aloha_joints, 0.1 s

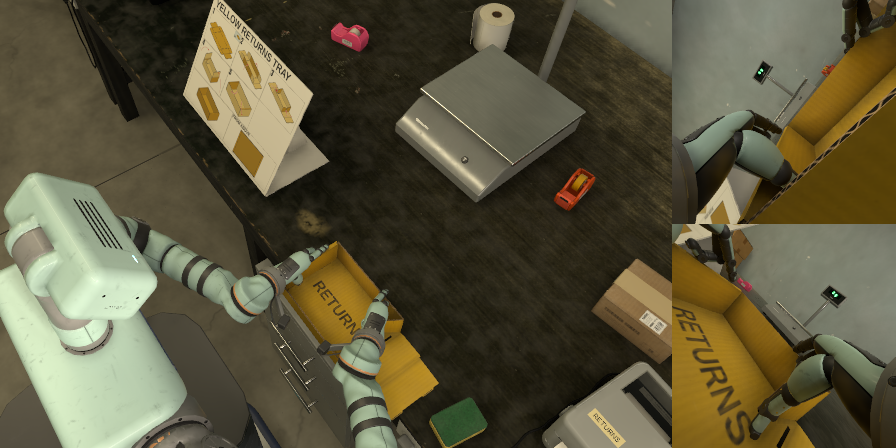R joints 41 43 -67 102 -1 -39 88, 498 -62 832, 36 29 -89, 79 41 46, 66, tips 12 -15 99, 13 90 103, 5 37 62. L joints 23 26 -59 110 -13 -100 107, 451 110 848, 56 19 -81, -81 -10 -58, 61, tips 13 10 102, 13 -89 104, 5 -38 63. Torso joints 280. Base. Camera 87 -472 2062, 32 44 -84, 81 -59 0
[0.407, 0.454, -1.028, 1.916, -0.224, -1.738, 1.871, 0.76, 0.013, 0.010, 0.102, 0.013, -0.089, 0.104, 0.005, -0.038, 0.063, 0.722, 0.756, -1.169, 1.774, -0.020, -0.684, 1.539, 0.82, 0.012, -0.015, 0.099, 0.013, 0.090, 0.103, 0.005, 0.037, 0.062, 0.280, 0.000, 0.000, 0.000]

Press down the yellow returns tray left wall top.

[0.406, 0.457, -1.044, 1.885, -0.241, -1.715, 1.895, 0.56, 0.009, 0.007, 0.102, 0.012, -0.089, 0.104, 0.005, -0.029, 0.063, 0.719, 0.752, -1.174, 1.745, -0.037, -0.650, 1.536, 0.64, 0.009, -0.014, 0.100, 0.015, 0.074, 0.107, 0.005, 0.038, 0.065, 0.279, 0.000, 0.000, 0.000]
